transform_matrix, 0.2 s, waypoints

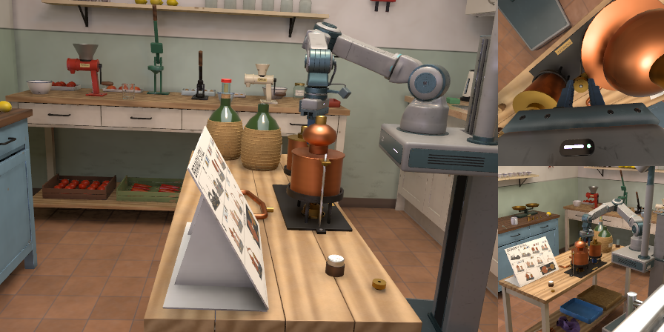R 435 209 969, 0 0 -100, 40 91 0, 25. Base. Camera 543 1585 1231, 5 -97 -25, -100 -7 5
matrix: -0.914 0.405 -0.004 0.435 0.405 0.914 0.002 0.209 0.004 0.000 -1.000 0.969; gripper: 0.025
base: 0.000 0.000 0.000

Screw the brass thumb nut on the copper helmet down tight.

matrix: -0.624 0.781 -0.003 0.435 0.781 0.624 0.003 0.209 0.004 0.000 -1.000 0.970; gripper: 0.021
